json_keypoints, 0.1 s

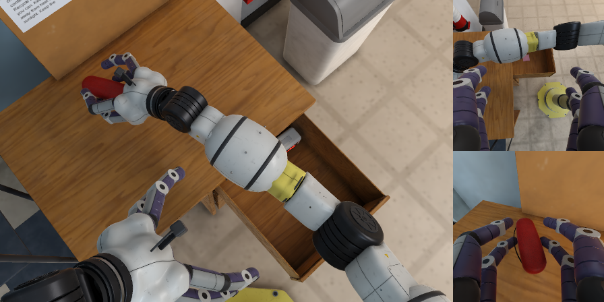R 890 462 340, 44 75 -50, 86 -51 0, 73, tips 29 -49 235, 29 49 234, -29 42 240, -29 -43 240. L 446 165 625, 34 -48 -81, -81 -58 1, 202, tips 29 117 235, 29 -117 234, -29 -117 234, -29 117 234. Camera 386 123 1396, 27 -1 -96, -2 -100 0
{"right": {"points": [837.1, 372.1, 400.5, 849.6, 485.2, 340.5, 929.5, 438.2, 340.2], "thumb": [29.3, -49.1, 234.6], "index": [29.5, 49.2, 234.2], "middle": [-29.5, 41.7, 239.6], "ring": [-29.5, -42.6, 239.6]}, "left": {"points": [405.4, 223.0, 721.9, 355.4, 100.6, 626.0, 535.8, 229.3, 623.8], "thumb": [29.5, 116.9, 234.5], "index": [29.5, -116.9, 234.5], "middle": [-29.5, -116.9, 234.5], "ring": [-29.5, 116.9, 234.5]}}

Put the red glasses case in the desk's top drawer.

{"right": {"points": [832.6, 362.7, 400.5, 844.1, 475.9, 340.4, 924.3, 429.7, 340.2], "thumb": [29.3, -48.9, 234.6], "index": [29.5, 48.8, 234.2], "middle": [-29.5, 31.9, 237.9], "ring": [-29.5, -32.6, 237.9]}, "left": {"points": [405.3, 223.0, 721.9, 355.3, 100.7, 626.0, 535.7, 229.5, 623.8]}}
